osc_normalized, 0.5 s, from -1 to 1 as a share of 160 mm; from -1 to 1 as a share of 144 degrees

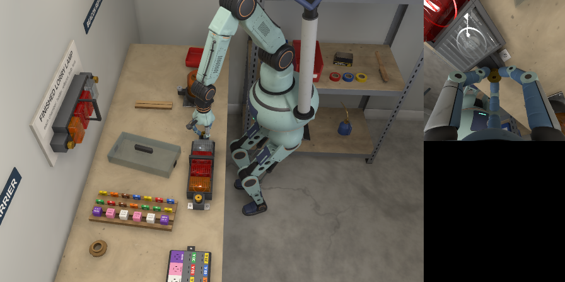R 327 163 67, 1 0 -100, 13 -99 1, 19, tips 0 -17 146, 15 8 145, -15 10 145. Base. Camera 539 1276 1323, -14 -64 -76, -98 22 0

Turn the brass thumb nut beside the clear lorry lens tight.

[-0.002, 0.001, 0.001, 0.002, 0.000, -0.004, 1.00, -0.006, -0.113, 0.075, 0.147, 0.049, 0.120, -0.115, 0.118, 0.122, 0.000, 0.000, 0.000]
